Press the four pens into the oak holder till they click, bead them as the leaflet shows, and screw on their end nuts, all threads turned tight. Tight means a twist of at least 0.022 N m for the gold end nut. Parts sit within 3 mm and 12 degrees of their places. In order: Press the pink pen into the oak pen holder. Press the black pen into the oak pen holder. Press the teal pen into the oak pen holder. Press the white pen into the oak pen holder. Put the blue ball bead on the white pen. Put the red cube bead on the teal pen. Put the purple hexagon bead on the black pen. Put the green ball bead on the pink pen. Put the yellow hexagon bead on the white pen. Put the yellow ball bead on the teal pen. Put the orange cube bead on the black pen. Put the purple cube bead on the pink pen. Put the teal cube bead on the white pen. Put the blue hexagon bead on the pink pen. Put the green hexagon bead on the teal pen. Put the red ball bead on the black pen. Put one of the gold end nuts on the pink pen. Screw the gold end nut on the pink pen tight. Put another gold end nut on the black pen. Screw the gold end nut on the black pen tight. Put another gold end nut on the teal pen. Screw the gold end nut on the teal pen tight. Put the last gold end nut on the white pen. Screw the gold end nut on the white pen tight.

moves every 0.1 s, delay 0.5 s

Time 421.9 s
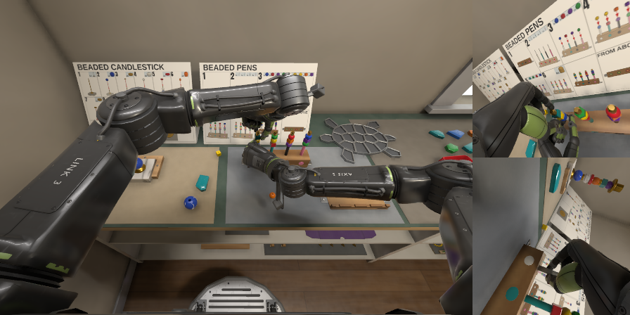C550 R517620362517540590402499518000t511539623i516556625m506545563r490543556l478542551e601573294 L519601359500600500544500410011t515470624i514432626m506457574r490460566l479461560e456551313 E500550

L482499499
L487499508
L495499513i500499500
R499504496 L502499512
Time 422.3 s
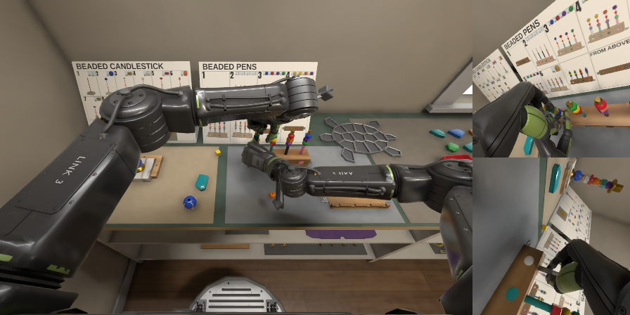C550 R517620362516540590402499518000t511539623i516556625m506545563r490543556l478542551e601573294 L522600355500600500543500410010t515470624i515434626m506457574r490460566l479461560e458549313 E500550

L506499508
R499505496 L509499503
L510499499
L509499494i500503500
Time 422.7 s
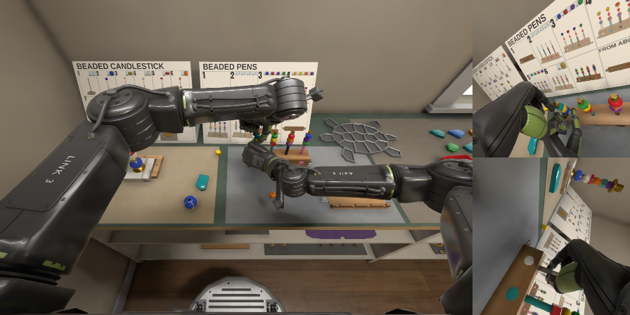C550 R517620362517540590402499518000t511539623i516556625m506545563r490543556l478542551e601573294 L517600356500600500544500410008t515470624i515437625m506457574r490460566l479461560e453550314 E500550

L507499489i500504500
L502500485
L495500483i500506499
L486499490
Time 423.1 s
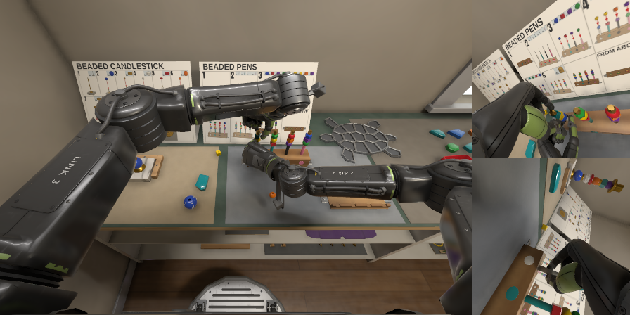C550 R517620362517540590402499518000t511539623i516556625m506545563r490543556l478542551e601573294 L519600359500600500544500410010t515470624i515433626m506457574r490460566l479461560e456550313 E500550

L483499499i500500499
L487499508e491497501
L495499512i500498500e499496500
L502499512
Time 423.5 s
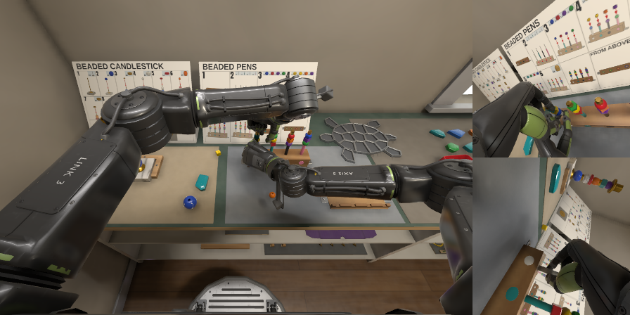C550 R517620362516540590402499518000t511539623i516556625m506545563r490543556l478542551e601573294 L522600355500600500544500410009t515470624i515436626m506457574r490460566l479461560e458550313 E500550

L506499509i499497501
L509499505
L511499500
L510499494
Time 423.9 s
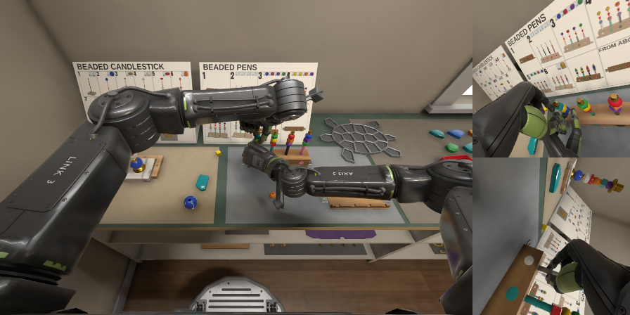C550 R517620362517540590402499518000t511539623i516556625m506545563r490543556l478542551e601573294 L517601356500600500544500410008t515470624i516438625m506457574r490460566l479461560e453551314 E500550

L507499489
L501499485i501504499
L495500483
L486500490i500504499
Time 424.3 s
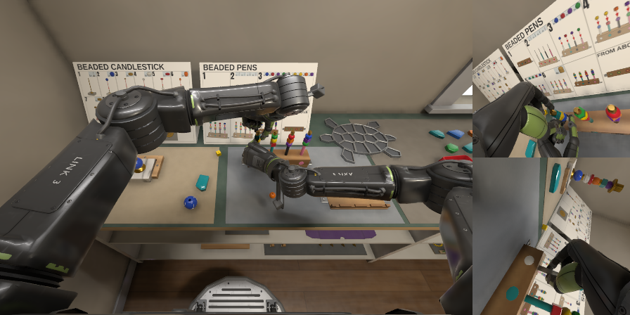C550 R517620362517540590402499518000t511539623i516556625m506545563r490543556l478542551e601573293 L519601359500600500544500410010t515470624i515433626m506457574r490460566l479461560e456550313 E500550

L482499499
L487499508i499500500
L495499512i499499500
Rt506527487 L502499512
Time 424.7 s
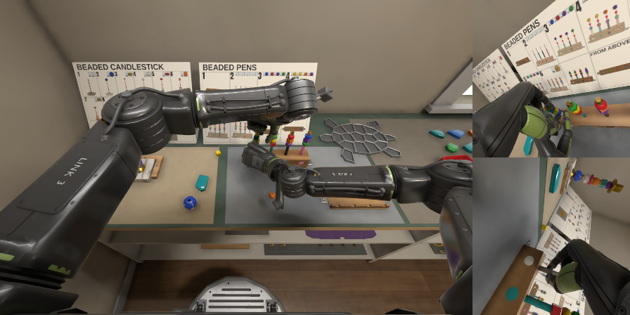C550 R517620362516540590402499518000t511540623i516556625m506545563r490543556l478542551e601573293 L522601355500600500543500410009t515470624i516435626m506457574r490460566l479461560e458550313 E500550

L506499509i499496501
L509499505i499495502
L512499502i500498501e511498498
L510499501i500501500e509498498
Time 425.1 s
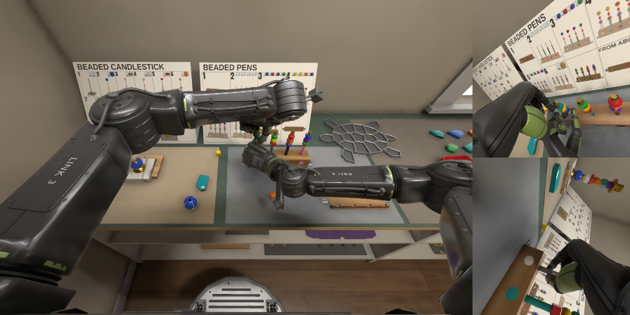C550 R517620362517540590402499518000t511539623i516556625m506545563r490543556l478542551e601573294 L517601356500600500544500410008t515470624i515438625m506457574r490460566l479461560e453551314 E500550

L504499501i500502499e506499499
L493499503i500502499e497498501
L485500503
L488500502
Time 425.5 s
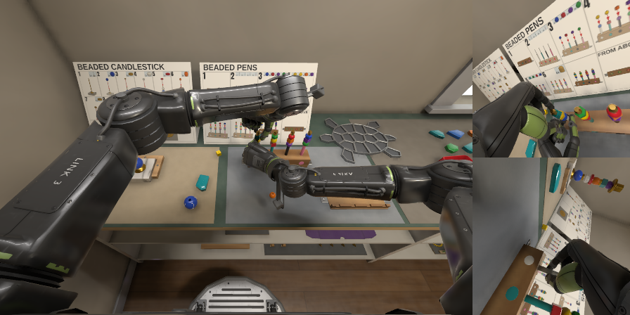C550 R517620362517540590402499518000t511539623i516556625m506545563r490543556l478542551e601573294 L519601359500600500544500410010t515470624i515433626m506457574r490460566l479461560e456551313 E500550

hold
hold
hold
Lt500495500i500505500
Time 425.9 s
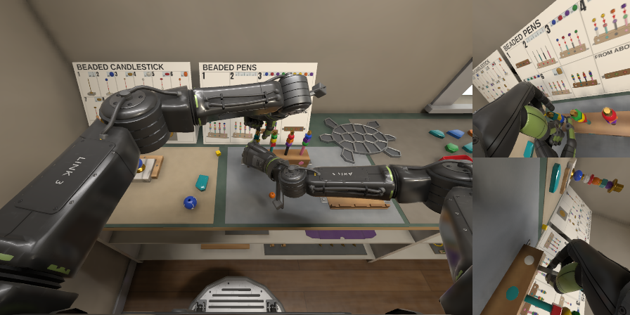C550 R517620362516540590402499518000t511540623i516556625m506545563r490543556l478542551e601573294 L519601361500600500544500410009t515470624i515435625m506457574r490460566l479461560e458550313 E500550

hold
Lt500495500
Lt500495500i501505500
Lt500495500i501505500
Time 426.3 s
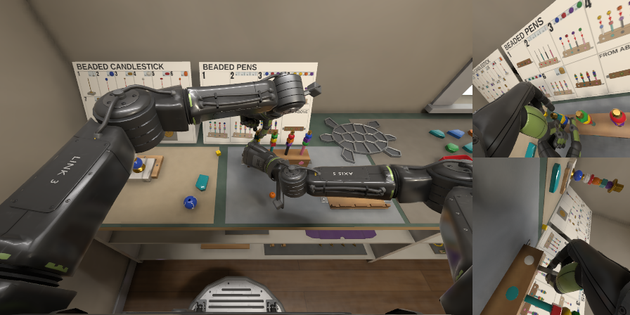C550 R517620362516540590402499518000t511540623i516556625m506545563r490543556l478542551e601573294 L518601361500600500544500410009t515470624i515436625m506457574r490460566l479461560e455550313 E500550

Lt500500499i501506500
Lt500496499i500504499
Lt501491497i501507497m500500498r500500499l500500499
Lt501486496i502511496m501500497r500500497l501500497
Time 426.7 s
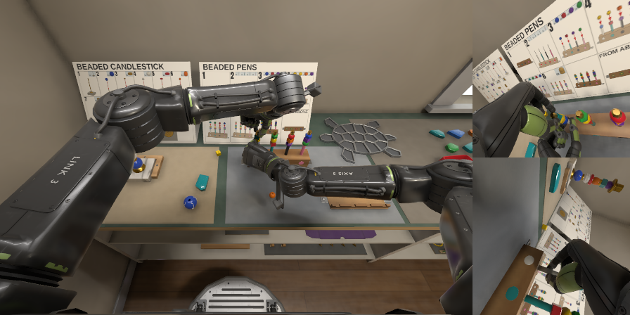C550 R517620362517540590402499518000t511540623i516556625m506545563r490543556l478542551e601573294 L518601361500600500544500410003t515466625i516440626m506457574r490460566l479461560e455550313 E500550

Lt501486496i502511496
Lm500500497r500500497
Li501511496m500500497r500500497l501500497
L498499499m500500497
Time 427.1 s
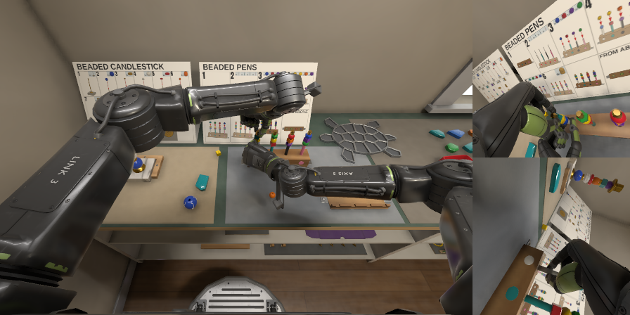C550 R517620362517540590402499518000t511540623i516556625m506545563r490543556l478542551e601573294 L517601361500600500544500410002t515466625i516442626m506457574r490460566l479461560e455550314 E500550

Lm500500497r500500497
Lm500500497r500500497l500500498
Lt501489497m500500501r500500501l500500501
Lt500500499i500500499m500500503r500500503l500500502
Lt500505500i500495500m500500505r500500504l501500503
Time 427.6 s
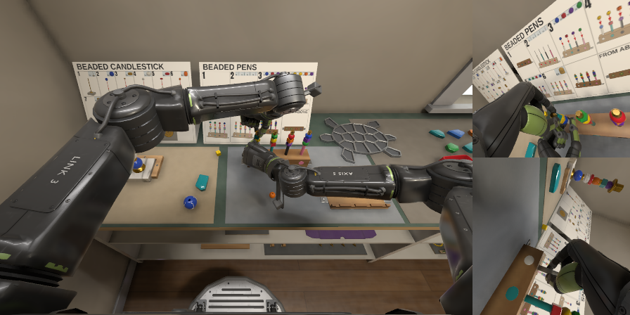C550 R517620362516540590402499518000t511540623i516556625m506545563r490543556l478542551e601573294 L518601361500600500544500410000t515464625i516443626m506457570r490460562l479461556e455550313 E500550

Lr500500503l501500503
Lm500500503r500500503
Lt501501500m500500502l500500502
Lm500500502r500500502
Lt501497500i500503500l500500501
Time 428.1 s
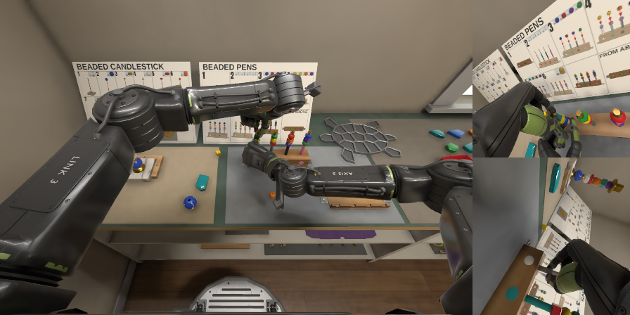C550 R517620362516540590402499518000t511540623i516556625m506545563r490543556l478542551e601573294 L517601361500600500544500410001t515465625i516442625m507457569r491460561l479461555e455550313 E500550

Lt501491498i501509498m500499501r500500502l500500501
Lt501485497i502515497m500499501
Lt497485496i502515496
Lm500500501l501500501
Lt498486496i502514495
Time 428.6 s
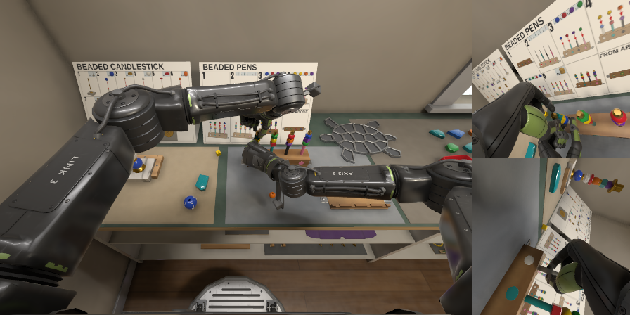C550 R517620362517540590402499518000t511540623i516556625m506545563r490543556l478542551e601573294 L517601361500600500544500410007t516469625i516438626m507456574r491460565l479461559e455550313 E500550

Li503514495
Lt499485496
Lt499484496i503514495m500500501
Lr500500501
